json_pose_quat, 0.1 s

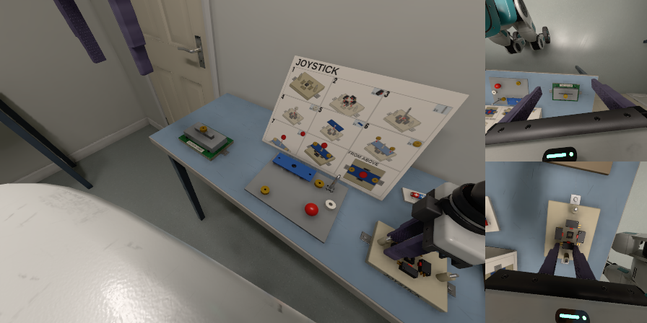R 394 -224 30, 0 0 -100, -98 20 0, 34. L 354 415 330, 0 0 -100, 0 100 0, 128. Base. Camera 139 36 445, 59 30 -75, 45 -89 0
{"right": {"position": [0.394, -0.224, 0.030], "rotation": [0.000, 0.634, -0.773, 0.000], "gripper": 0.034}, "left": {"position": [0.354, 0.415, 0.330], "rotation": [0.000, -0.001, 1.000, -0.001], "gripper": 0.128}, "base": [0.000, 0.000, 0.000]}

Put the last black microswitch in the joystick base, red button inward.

{"right": {"position": [0.394, -0.224, 0.029], "gripper": 0.049}, "left": {"position": [0.355, 0.415, 0.330]}}
